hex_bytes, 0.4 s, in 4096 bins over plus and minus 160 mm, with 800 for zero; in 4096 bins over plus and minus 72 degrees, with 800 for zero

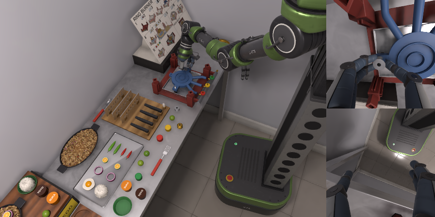R 350 1144 1108, -1 100 0, 5 1 -100, 126, tips 0 -74 145, 12 73 147, -12 73 146. L 39 1078 1082, 10 99 11, -64 15 -76, 15, tips 0 16 144, 12 -15 146, -12 -16 146. Base. Camera 2011, -7 80 59, 100 9 0

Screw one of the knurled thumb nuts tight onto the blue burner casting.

8008008008008008000008008008008008008008008008007F080C7FF7F689CC11FFD800800800800800800800800800800800800
